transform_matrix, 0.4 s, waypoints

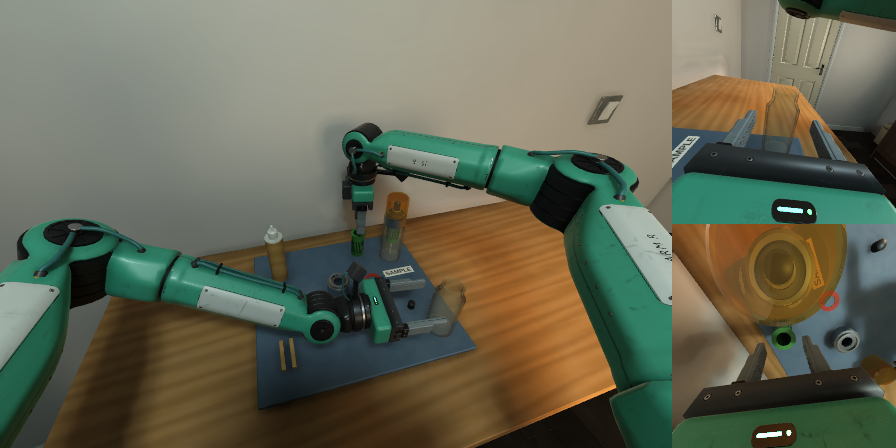R 689 -172 117, 0 -1 -100, -99 17 0, 54. L 434 -244 103, 0 -100 -2, -100 1 -1, 80. Camera 141 -15 531, 79 -14 -60, -17 -99 0
right matrix: -0.169 -0.986 -0.001 0.689 -0.985 0.169 -0.015 -0.172 0.015 -0.001 -1.000 0.117; gripper: 0.054
left matrix: -0.007 -1.000 -0.005 0.434 -0.021 0.005 -1.000 -0.244 1.000 -0.007 -0.021 0.103; gripper: 0.080

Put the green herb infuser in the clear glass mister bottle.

right matrix: -0.170 -0.986 -0.002 0.691 -0.985 0.170 -0.013 -0.170 0.013 0.000 -1.000 0.088
left matrix: -0.007 -1.000 -0.004 0.437 -0.021 0.004 -1.000 -0.298 1.000 -0.007 -0.021 0.101
